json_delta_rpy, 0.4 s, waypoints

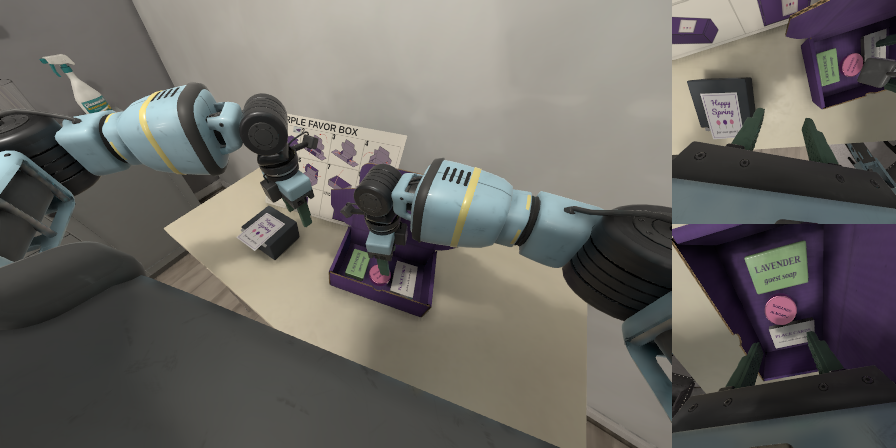R 475 7 107, 1 -25 -97, 100 0 1, 62. L 460 225 200, 7 -10 -99, -50 -86 5, 54. Base. Head 20 50. Camera 165 28 573, 60 22 -77, 34 -94 0

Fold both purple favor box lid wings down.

{"right": {"position": {"x": -7.8, "y": -86.4, "z": 54.0}, "rotation": {"roll": 10.4, "pitch": 0.1, "yaw": 0.0}, "grip": 0.49}, "left": {"position": {"x": 21.3, "y": -10.0, "z": 26.5}, "rotation": {"roll": -2.8, "pitch": -5.0, "yaw": -26.3}, "grip": 0.42}, "base": {"forward": 0.2, "left": 0.1, "turn_left": 0.0}}
